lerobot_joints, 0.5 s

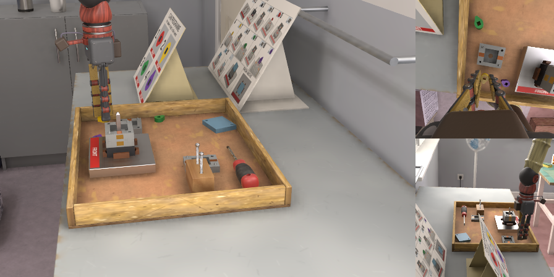R joints -41 33 37 88 0 20 23, 439 357 53, 0 0 -100, 31 -95 0, 20. Torso joints 352. Base. Camera 616 -842 494, 5 92 -40, 100 -5 0
{"j1.pos": -41.0, "j2.pos": 33.4, "j3.pos": 37.1, "j4.pos": 88.5, "j5.pos": 0.2, "j6.pos": 20.3, "j7.pos": 23.0, "grip.pos": 15, "t1.pos": 352.2, "forward.pos": 0.0, "left.pos": 0.0, "turn_left.pos": 0.0}

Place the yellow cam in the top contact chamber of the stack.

{"j1.pos": -31.8, "j2.pos": 21.9, "j3.pos": 36.1, "j4.pos": 97.0, "j5.pos": 0.5, "j6.pos": 24.9, "j7.pos": 10.9, "grip.pos": 8, "t1.pos": 352.3, "forward.pos": 0.1, "left.pos": 0.2, "turn_left.pos": 0.0}
